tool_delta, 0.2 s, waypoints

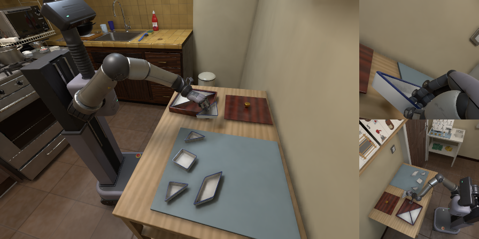R 108 485 630, 45 89 -7, 62 -37 -70, 0, tips 13 32 104, 20 46 105, 6 44 105, -9 36 47. Base. Camera 577, -3 66 75, 100 5 0

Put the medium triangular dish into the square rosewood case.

R531460493493491522500t500510496i499496499m499494497r500500500
